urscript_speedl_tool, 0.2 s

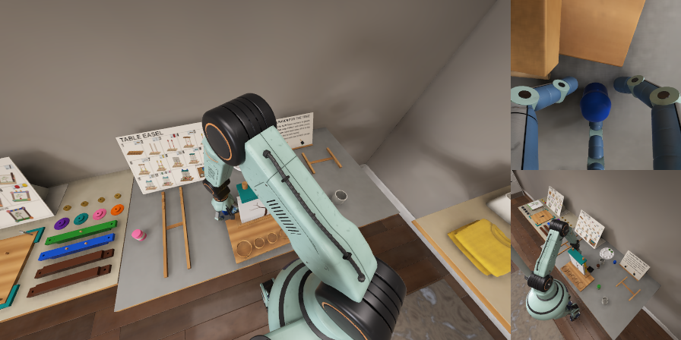R -139 764 336, 0 100 0, -100 0 -4, 49, tips 0 -33 147, 28 16 147, -28 16 147. Base. Head -17 53. Camera 1562, 0 79 61, 100 0 0

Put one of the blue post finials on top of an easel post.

speedl(in_tool([0.000, 0.000, 0.000, 0.00, 0.00, 0.00]), a=5)
rq_move(187)
set_thumb([0.000, 0.022, 0.000])
set_index([-0.018, -0.011, 0.000])
set_middle([0.011, -0.008, 0.000])
set_base([0.000, 0.000, 0.00])
set_head([0.00, 0.00])
